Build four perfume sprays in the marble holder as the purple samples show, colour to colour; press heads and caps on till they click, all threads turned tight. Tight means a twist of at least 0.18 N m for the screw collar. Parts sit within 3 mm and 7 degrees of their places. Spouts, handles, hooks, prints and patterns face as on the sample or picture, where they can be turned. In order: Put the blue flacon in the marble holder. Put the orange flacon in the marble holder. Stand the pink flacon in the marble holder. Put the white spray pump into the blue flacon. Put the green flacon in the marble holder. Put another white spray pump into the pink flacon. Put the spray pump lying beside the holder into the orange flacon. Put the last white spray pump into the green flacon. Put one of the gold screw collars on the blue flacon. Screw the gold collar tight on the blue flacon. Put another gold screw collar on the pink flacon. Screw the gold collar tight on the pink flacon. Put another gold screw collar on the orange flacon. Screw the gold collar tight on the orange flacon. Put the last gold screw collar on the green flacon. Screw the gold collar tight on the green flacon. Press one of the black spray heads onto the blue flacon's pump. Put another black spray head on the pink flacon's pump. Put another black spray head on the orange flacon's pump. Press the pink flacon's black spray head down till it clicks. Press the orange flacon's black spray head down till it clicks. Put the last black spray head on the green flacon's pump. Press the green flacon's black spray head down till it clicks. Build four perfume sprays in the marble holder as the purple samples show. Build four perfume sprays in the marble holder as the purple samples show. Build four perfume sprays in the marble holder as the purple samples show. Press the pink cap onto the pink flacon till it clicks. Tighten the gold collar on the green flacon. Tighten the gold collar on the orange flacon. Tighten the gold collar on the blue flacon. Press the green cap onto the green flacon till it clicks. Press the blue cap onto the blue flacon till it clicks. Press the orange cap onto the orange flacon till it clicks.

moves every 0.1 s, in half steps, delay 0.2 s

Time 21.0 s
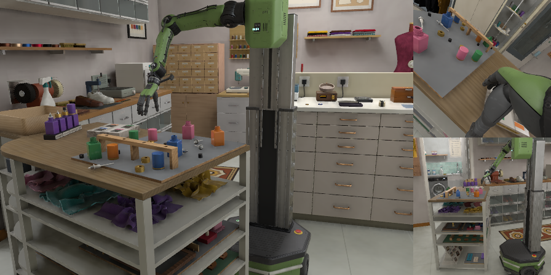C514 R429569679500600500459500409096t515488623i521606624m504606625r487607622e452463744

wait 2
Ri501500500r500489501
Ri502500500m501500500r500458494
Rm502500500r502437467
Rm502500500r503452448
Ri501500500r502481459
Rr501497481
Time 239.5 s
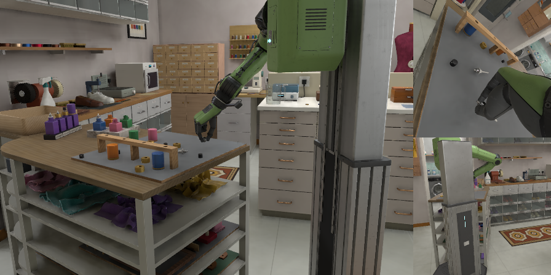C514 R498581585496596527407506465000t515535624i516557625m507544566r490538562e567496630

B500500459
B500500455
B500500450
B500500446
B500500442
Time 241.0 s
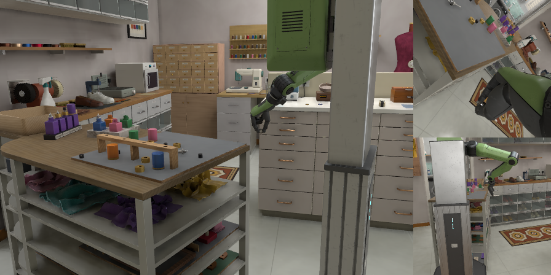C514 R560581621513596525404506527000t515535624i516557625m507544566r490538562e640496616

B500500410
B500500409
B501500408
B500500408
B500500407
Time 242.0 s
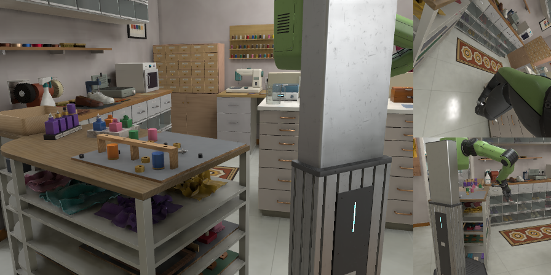C514 R632581612525596512439506579000t515535624i516557625m507544566r490538562e693496560

B499499407
B501499411
B501499413
B501499416
B500499417
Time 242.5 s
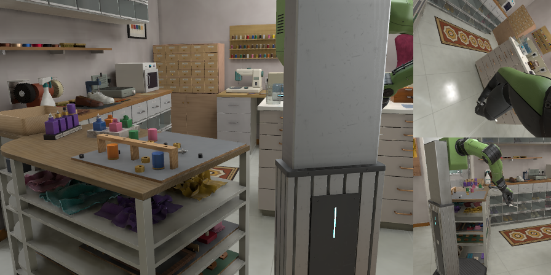C514 R661580589529596504467506594000t515535624i516557625m507544566r490538562e706492526

B500499419
B500499422
B500499424
B499499428
B499499431
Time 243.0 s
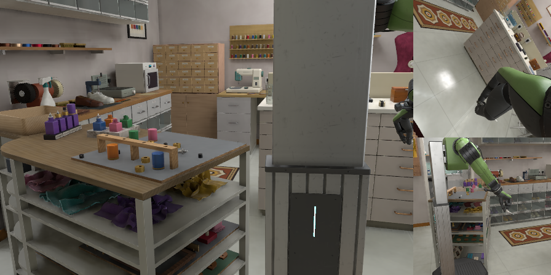C514 R684581563527596496496506600000t515535624i516557625m507544566r490538562e706491491

B499499435
B500499439
B500499443
R502494490 B500499447
B499499451
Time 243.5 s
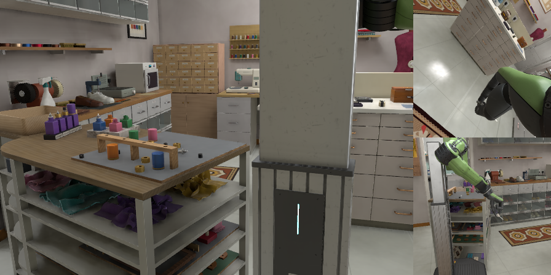C514 R693581539526596490519506598000t515535624i516557625m507544566r490538562e699491462

B499499456
B499499460
B500499464
B500499469
B499499474
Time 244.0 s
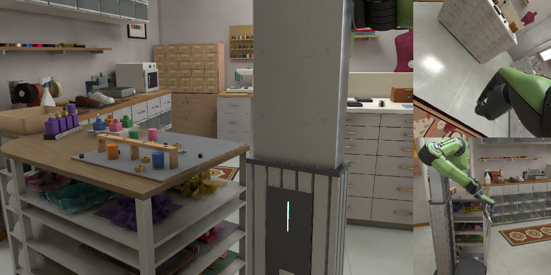C514 R696581520524596486535505594000t515535624i516557625m507544566r490538562e689491443

R504496488 B499499479
B499499483
R504496488 B500499488
hold
B504499498
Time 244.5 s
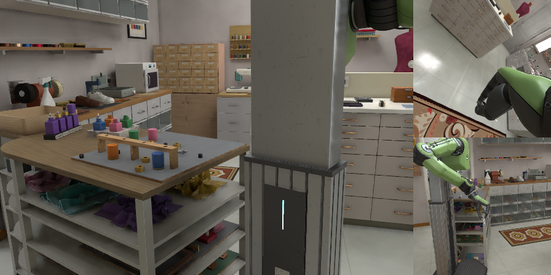C514 R697581511523596484542505591000t515535624i516557625m507544566r490538562e683491434

B514499501
B529499502
B543500506
B554500511
B562501511
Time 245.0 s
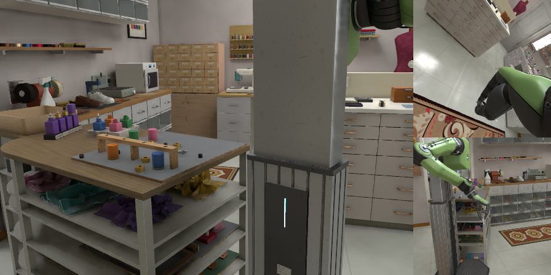C514 R700579511523596485544504589000t515535624i516557625m507544566r490538562e684491435

B564501509
B561501508
B553501506
B542501506
B527502505
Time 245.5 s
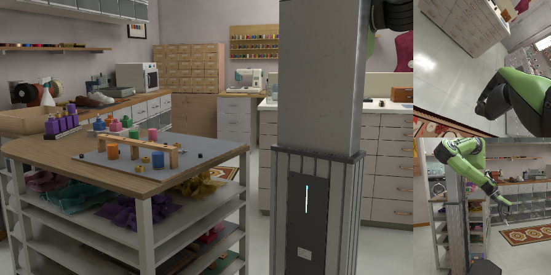C514 R723581537522596483543506590000t515535624i516557625m507544566r490538562e706489459

B512501504
B504501505
B505501508
B511502515
B517502523
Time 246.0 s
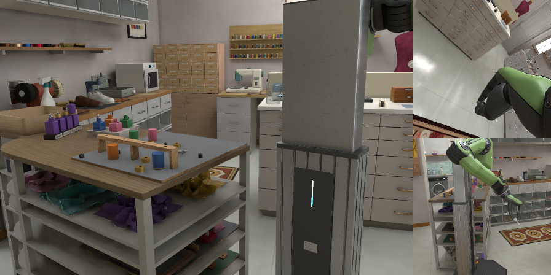C514 R727580549523596484542505591000t515535624i516557625m507544566r490538562e713491470

B521502531
B526502537
B530503544
B534503550
B538503554
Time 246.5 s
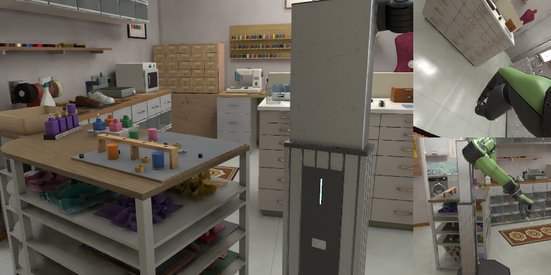C514 R732580568524596486532505595000t515535624i516557625m507544566r490538562e725491486

B542503558
R490488490 B545504565
B548504570
B550505574
B552505576
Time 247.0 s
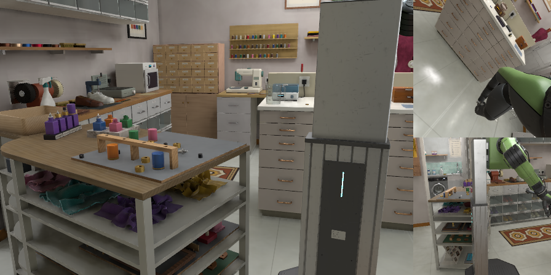C514 R740582612525596492511506599000t515535624i516557625m507544566r490538562e743494524

R496490485 B555505580
R511496484500498500500 B557505581
R517496480 B558506585
B559506587
B559506586
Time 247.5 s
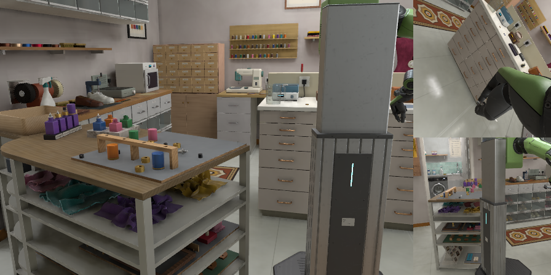C514 R726581669527596500481505598000t515535624i516557625m507544566r490538562e757496584

B559506585
B559506585
B559506582
B557505580
B556505578
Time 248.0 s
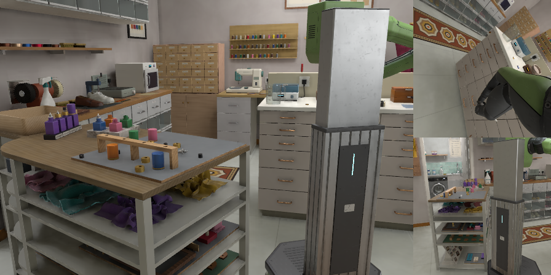C514 R699581724526596509450505587000t515535624i516557625m507544566r490538562e753495655

B554505575
B553504573
B550504568
B547503564
B543503560
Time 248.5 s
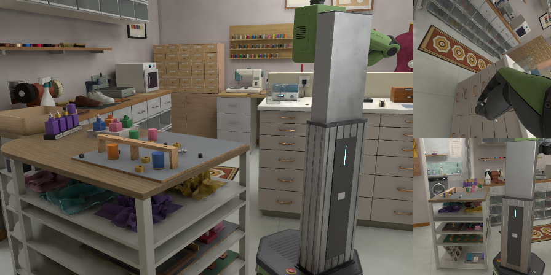C514 R658578765522596516427506568000t515535624i516557625m507544566r490538562e727493719

B539502553
R521516519 B536502549
B532501542
B528501537
B524501531
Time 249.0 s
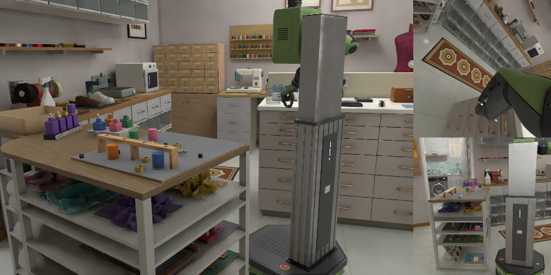C514 R619581787518596521414505551000t515535624i516557625m507544566r490538562e696492760

B519501525
B515500518
B510500512
R508502503500502500500 B505500508
B503500504
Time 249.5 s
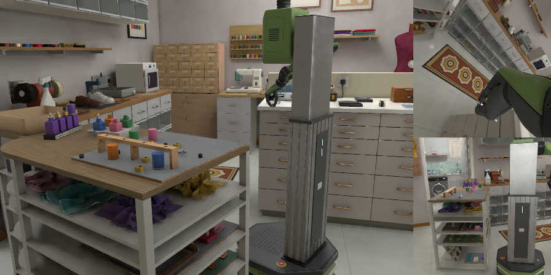C514 R598580793516596523409506542000t515535624i516557625m507544566r490538562e676492778

B507500503
B515500502
R496502502500500500500 B524500500
R495504507 B533500497
B541500495
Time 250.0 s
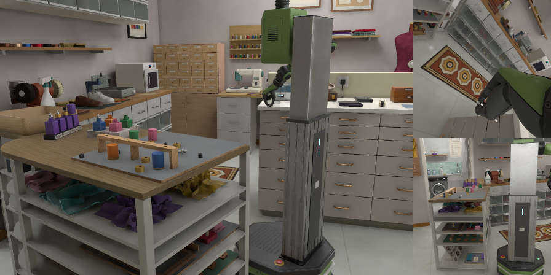C514 R594580796516596523409505541000t515535624i516557625m507544566r490538562e671492781

B548499495
B554499494
B560499495
B565499497
B570499498
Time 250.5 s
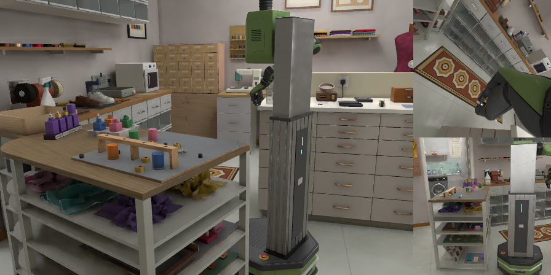C514 R575580811516596523409505541000t515535624i516557625m507544566r490538562e655493794

B573499498
B574499499
B575499500
B576499500
B576499501
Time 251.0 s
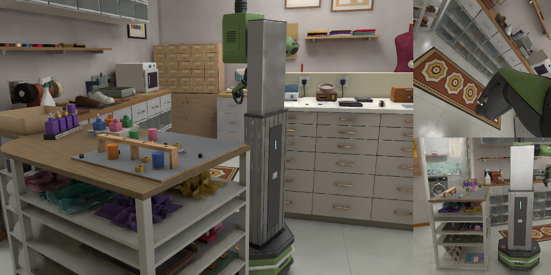C514 R547580834516596523409505541000t515535624i516557625m507544566r490538562e627493816

B574499501
B570499502
B566500502
B562500503
B557500502
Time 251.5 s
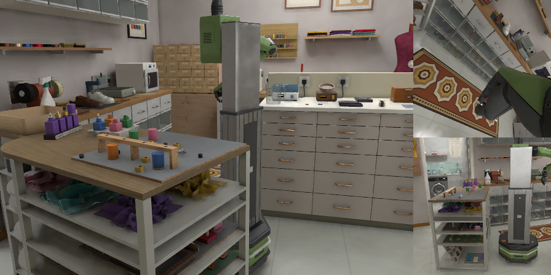C514 R518580857516596523409505542000t515535624i516557625m507544566r490538562e598492839

B550500500
B543500500
B535500500
B528500501
B520500502
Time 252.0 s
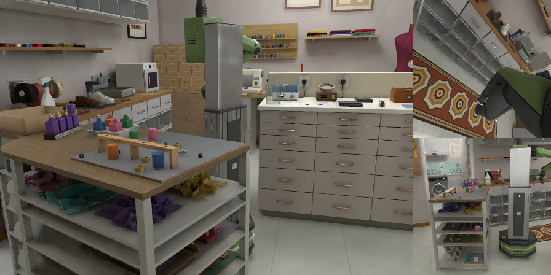C514 R498580873516596523409505542000t515535624i516557625m507544566r490538562e576492857

B511500501
B503500502
B500500505
B499500510
B499500517
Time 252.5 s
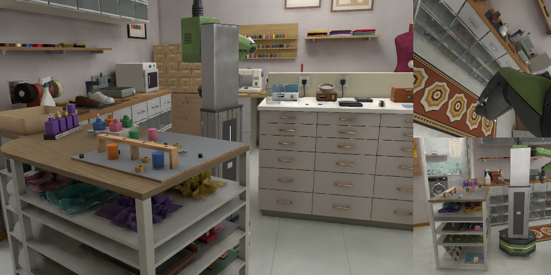C514 R493579878516596523409505541000t515535624i516557625m507544566r490538562e567490865

B499500524
B500500530
B500500536
B500500541
B500500547
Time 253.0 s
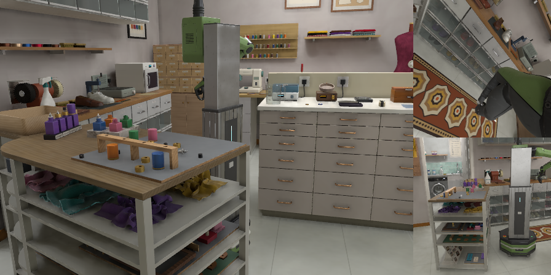C514 R485579877514596524406505534000t515535624i516557625m507544566r490538562e561490870

B500500552
B500499557
R478510500 B500499562
B500499566
B500499571
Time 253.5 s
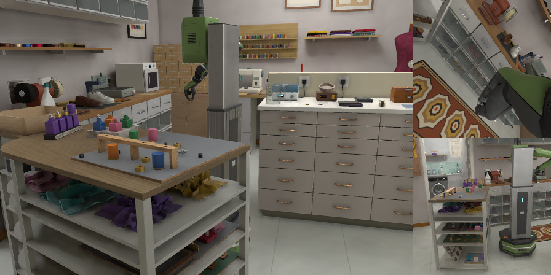C514 R465579873509596526401505516000t515535624i516557625m507544566r490538562e542490879

B500499574
B500499578
B500499581
B500499584
B500499586
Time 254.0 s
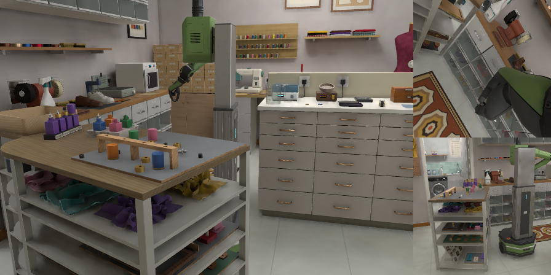C514 R437579862502596528401505490000t515535624i516557625m507544566r490538562e511490887

R482512490500498500500 B500499588
B501499590
B501499591
B502499595
B502499597
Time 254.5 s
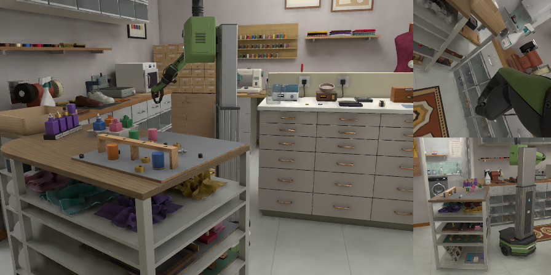C514 R411579840493596527408505460000t515535624i516557625m507544566r490538562e474490886

B501499594
R488510486 B500499592
B500499591
B500499589
B500499586
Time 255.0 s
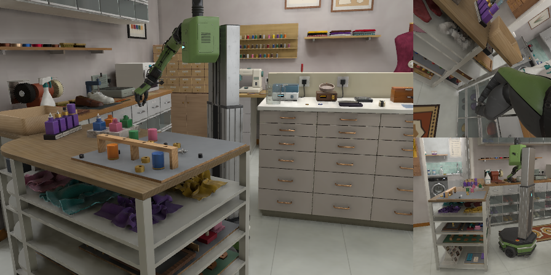C514 R390579808485596523426505432000t515535624i516557625m507544566r490538562e434490873

B500499585
B500499582
B500499579
B501499575
B501498572
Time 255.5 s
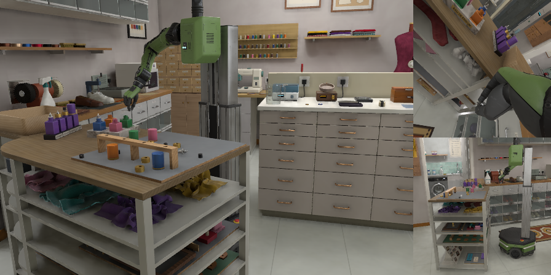C514 R382580773478596518450505414000t515535624i516557625m507544566r490538562e407492850

B502498568
R503498502500500500500 B501498564
B501498559
B500498554
B501498548
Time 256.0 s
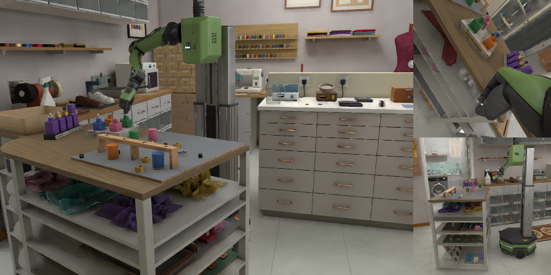C514 R383580745475596512472505404000t515535624i516557625m507544566r490538562e388492826

B501498543
B501498538
B501498532
B502498528
B502498522
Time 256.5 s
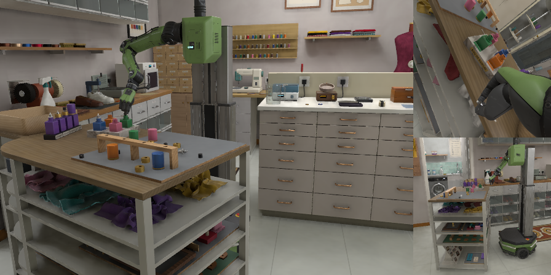C514 R386580727474596509487506401000t515535624i516557625m507544566r490538562e379492807

R501496523497502500500 B501498515
B500498507
hold
hold
hold
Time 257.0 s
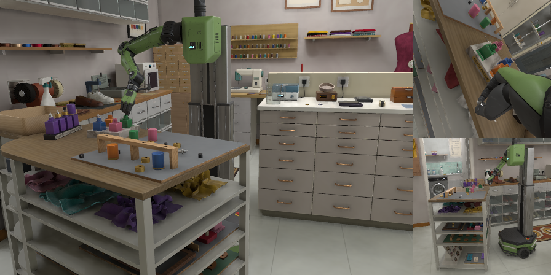C514 R390581719473596507493505400000t515535624i516557625m507544566r490538562e379495801

hold
R497494518
hold
hold
hold
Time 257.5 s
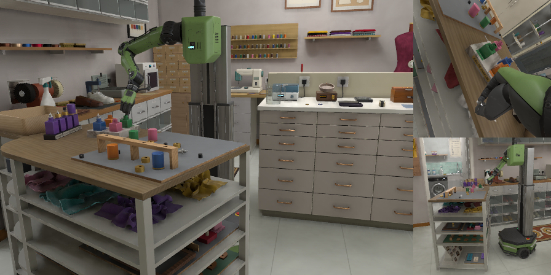C514 R389581719473596507492505400000t515535624i516557625m507544566r490538562e379495802

B500500499
B500500489
R497494518 B500500474
B500500462
B500500464
B500500479
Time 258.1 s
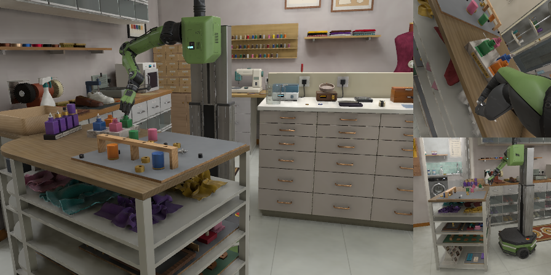C514 R388581724473596509488505401000t515535624i516557625m507544566r490538562e380495805

hold
hold
hold
hold
hold
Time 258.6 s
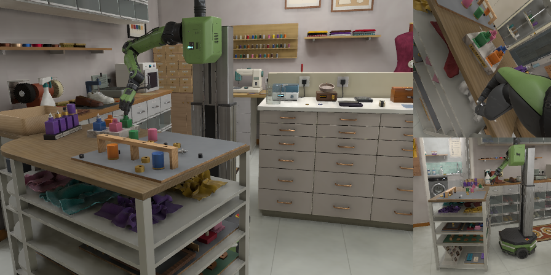C514 R385580731474596510483505402000t515535624i516557625m507544566r490538562e381493811

hold
hold
hold
R499492484494504498500
R499484470487506498500
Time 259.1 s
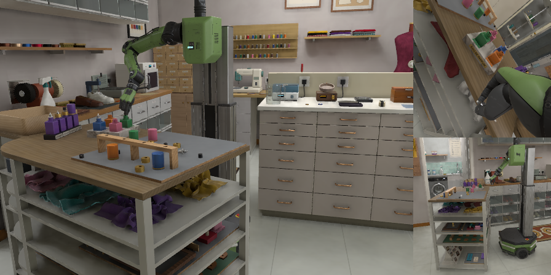C514 R385580732474596509483505402000t515535624i516557625m507544566r490538562e381493811

R499472453479510495500
R498464440473514493500
R496458429469516493500
R495454426467518492500
R496452429466518489500
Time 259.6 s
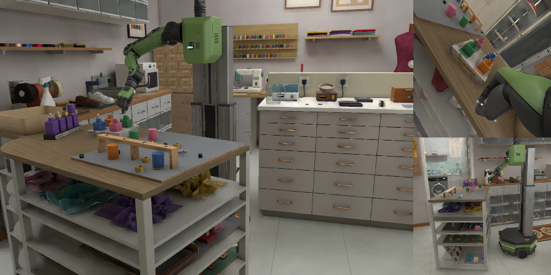C514 R385574721478597496474491404000t515535624i516557625m507544566r490538562e383497811

R496454432465520488500
R497456434466520486500
R499458438467518484500
R498462443468518483500
R497466444469520481500
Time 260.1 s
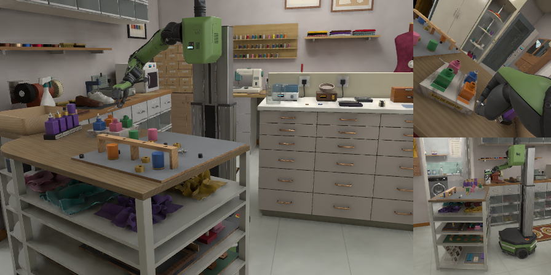C514 R384562703485595471457468416000t515535624i516557625m507544566r490538562e389511811

R498468447469520481500
R497470449470518479500
R498472450472518478500
R499474453473518476500
R499478453473518476500
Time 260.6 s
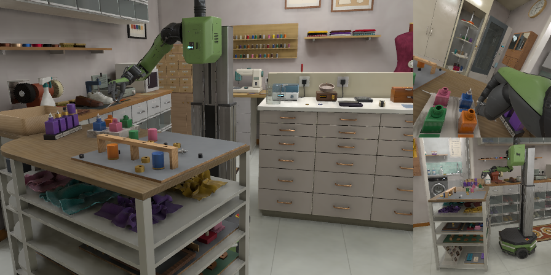C514 R384554689495586449438457435000t515535624i516557625m507544566r490538562e397526805

R499482453474516474500
R502484452475516473500
R503486453476516471500
R503490453476516471500
R505492455479514471500
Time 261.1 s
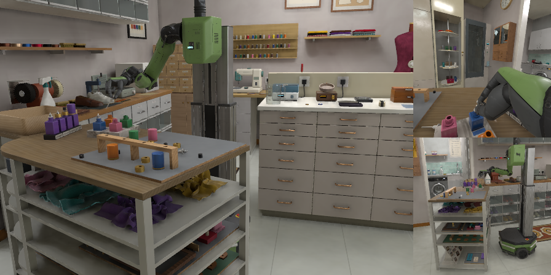C514 R384548677504572431419461456000t515535624i516557625m507544566r490538562e407540794

R508496454480514469500
R510498454481514467500
R510504454481512467500
R514506456483510469500
R513510460485508472500
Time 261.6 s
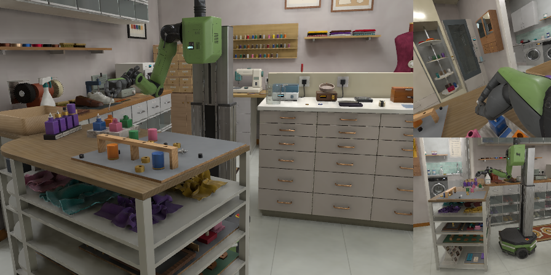C514 R387546664512556418406479472000t515535624i516557625m507544566r490538562e419550780

R515512464488508475500
R515516469492506477500
R514516473492504480500
R512516479493504485500
R509512484495502489500
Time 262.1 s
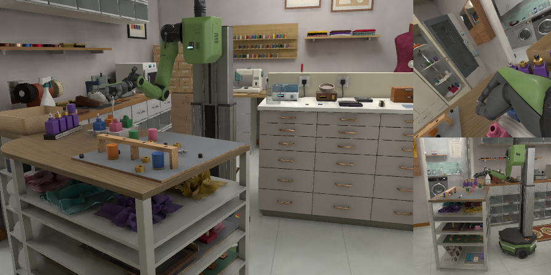C514 R390549654517543411402498480000t515535624i516557625m507544566r490538562e429555769

R506506492497502493500
R502502497
hold
hold
hold
hold
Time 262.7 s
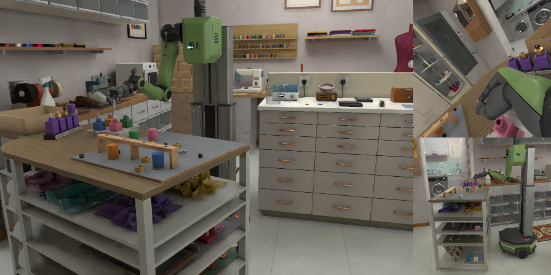C514 R392551652519539410402505482000t515535624i516557625m507544566r490538562e432556765

R500500503
R499502504
R499504509
hold
R499500504
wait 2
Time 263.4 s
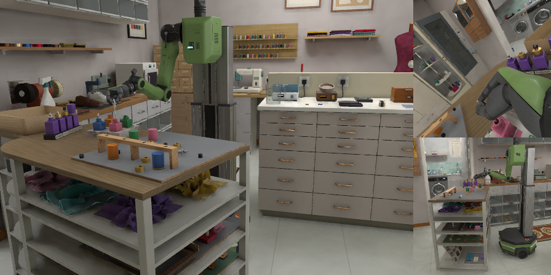C514 R392551653518539410402505482000t515535624i516557625m507544566r490538562e432556767

hold
R500500497502500501500
R500500493503498502500
R501502491503498502500
R501508496
R500510500
R500512500
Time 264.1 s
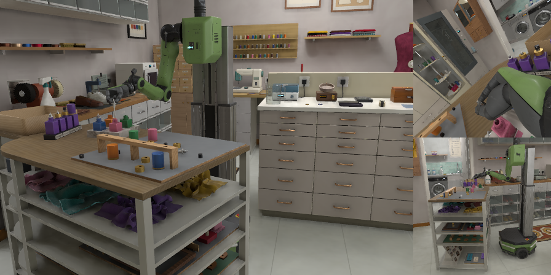C514 R392552652518541411402504481000t515535624i516557625m507544566r490538562e432556765

R500510500
R500512500
R500510500
hold
hold
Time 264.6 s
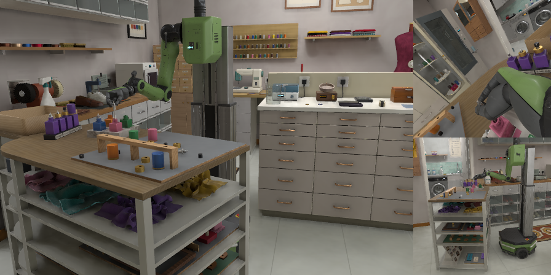C514 R392555652519541411402504481000t515535624i516557625m507544566r490538562e433556766

hold
R500506500
R500514500
R500522500
R500526500
R500526500
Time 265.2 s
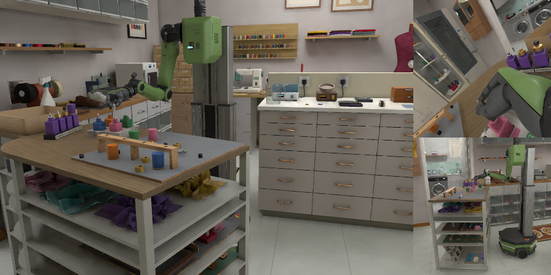C514 R392557652519541411402504481000t515535624i516557625m507544566r490538562e433556766

R500526500500498500500
R500524500
R500522500
R500520500
R500518500
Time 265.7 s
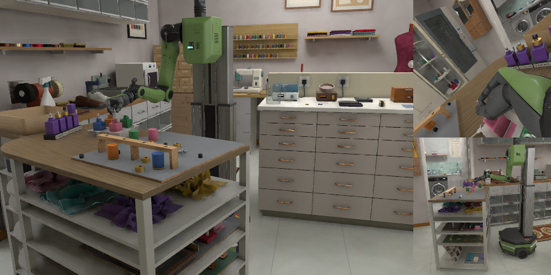C514 R392563652519541411402504480000t515535624i516557625m507544566r490538562e434556767

R500516500
R500512500
R500510500
R500508500
R500506500
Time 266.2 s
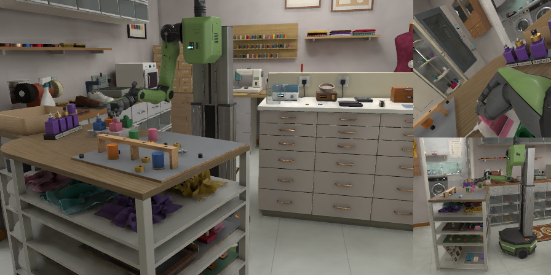C514 R392568652520541411402504480000t515535624i516557625m507544566r490538562e435556767

R500504500
hold
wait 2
Rt501506498i501494498r500499500
Rt499500500i500499500r500500501
Rt500498500i500501500r500501500
